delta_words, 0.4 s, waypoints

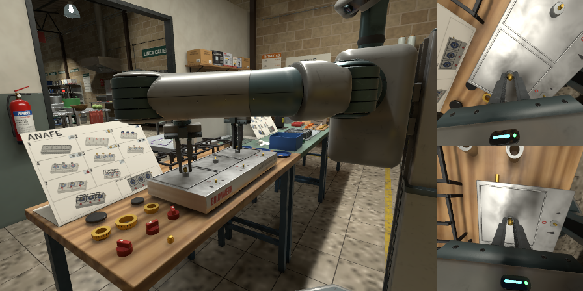R 85 275 1133, 0 100 -1, 80 0 -60, 19. L -130 276 820, 0 100 0, 99 0 14, 22. Base. Camera 375, -1 23 97, 100 3 0

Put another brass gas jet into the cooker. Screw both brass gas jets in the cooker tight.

R up 1 away 2 ccw 6 open 5 L up 1 ccw 6 open 2 B500500500
